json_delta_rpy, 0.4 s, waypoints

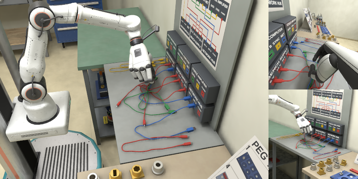R 652 -50 97, 36 -11 -92, -26 -97 2, 4, tips 24 48 155, 25 86 157, 9 61 105, -14 57 94, -30 55 85. Base. Camera 428 -953 775, 11 78 -62, 99 -16 -3

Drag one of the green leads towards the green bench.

{"arm": {"position": {"x": -59.8, "y": -64.4, "z": 4.8}, "rotation": {"roll": 0.5, "pitch": -0.9, "yaw": -16.3}, "thumb": {"thumb_x": -0.1, "thumb_y": -0.1, "thumb_z": 0.0}, "index": {"index_x": -0.1, "index_y": -0.2, "index_z": 0.0}, "middle": {"middle_x": -0.1, "middle_y": 0.2, "middle_z": 0.5}, "ring": {"ring_x": -0.5, "ring_y": 0.0, "ring_z": -0.1}, "little": {"little_x": 0.8, "little_y": 0.1, "little_z": 0.0}}}
